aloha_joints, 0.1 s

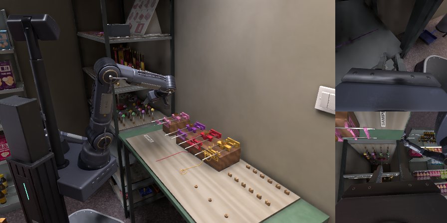R joints 27 -4 -10 101 35 83 -109, 369 -317 1081, 37 70 -62, -89 46 -1, 50. L joints 59 106 51 77 -51 28 92, 490 80 536, 24 -78 -57, -95 -30 0, 24. Torso joints 451. Base. Camera -721 -915 1522, 85 38 -37, 40 -92 -2
[1.033, 1.859, 0.891, 1.352, -0.898, 0.492, 1.614, 0.22, 0.479, -0.064, -0.182, 1.761, 0.604, 1.448, -1.909, 0.45, 0.451, 0.000, 0.000, 0.000]

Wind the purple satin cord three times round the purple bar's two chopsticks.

[0.917, 1.911, 0.954, 1.214, -0.883, 0.574, 1.589, 0.22, 0.478, -0.065, -0.182, 1.758, 0.604, 1.450, -1.907, 0.45, 0.450, 0.000, 0.000, 0.000]
